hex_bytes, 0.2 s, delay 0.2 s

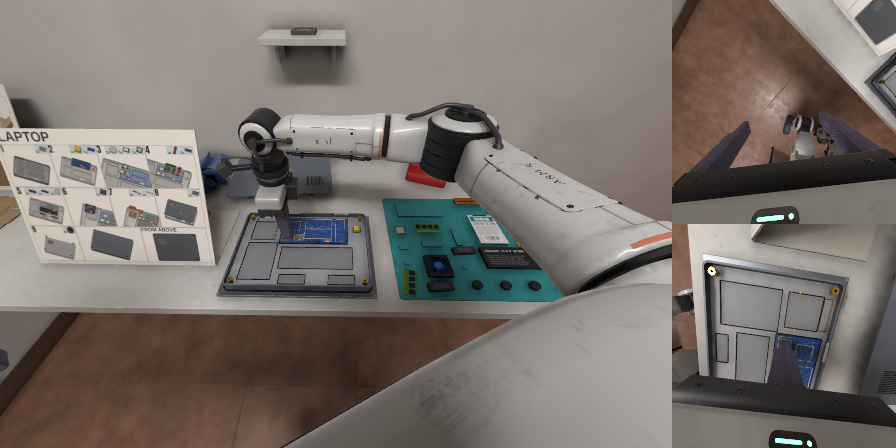R -122 437 378, 0 100 0, 2 0 100, 0. L -412 277 10, 0 100 0, 66 0 75, 128. Base. Head -24 47. Camera 1274, 0 73 68, 100 0 0

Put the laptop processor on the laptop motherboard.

800800800800800800FFF800800800800800800000800800800800800
